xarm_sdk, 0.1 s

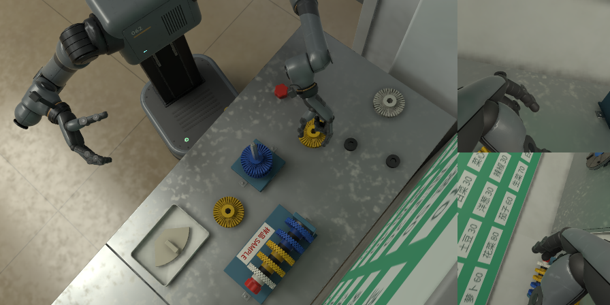R 380 -306 391, 64 77 6, 74 -59 -34, 96, tips 17 -13 122, 29 106 123, 6 107 125, -18 107 121. L 633 202 114, 36 -59 -72, -79 -60 9, 37, tips 17 -9 124, 27 -83 125, 6 -43 74, -13 -40 66. Base. Camera 978 -137 1534, -31 7 -95, 55 82 -12
right.set_servo_cartesian([379.7, -306.2, 390.6, -80.1, -70.1, -49.0])
right.set_gripper_position(850)
right.move_thumb(16.8, -12.7, 121.9)
right.move_index(29.1, 105.9, 123.5)
right.move_middle(5.6, 107.0, 124.6)
right.move_ring(-18.0, 106.8, 121.1)
left.set_servo_cartesian([632.6, 202.1, 113.7, 172.7, -43.2, -47.7])
left.set_gripper_position(329)
left.move_thumb(17.2, -9.4, 123.8)
left.move_index(26.8, -82.7, 125.1)
left.move_middle(5.6, -43.4, 74.5)
left.move_ring(-13.1, -40.2, 66.4)
base.move(0.0, 0.0, 0.0)

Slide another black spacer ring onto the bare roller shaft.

right.set_servo_cartesian([379.8, -306.3, 390.3, -80.1, -70.1, -49.0])
left.set_servo_cartesian([662.2, 243.7, 102.7, 173.0, -42.9, -44.4])
left.set_gripper_position(328)
left.move_thumb(17.3, -9.5, 123.8)
left.move_index(26.5, -83.1, 125.1)
left.move_middle(5.6, -43.8, 74.2)
left.move_ring(-13.2, -40.2, 66.5)
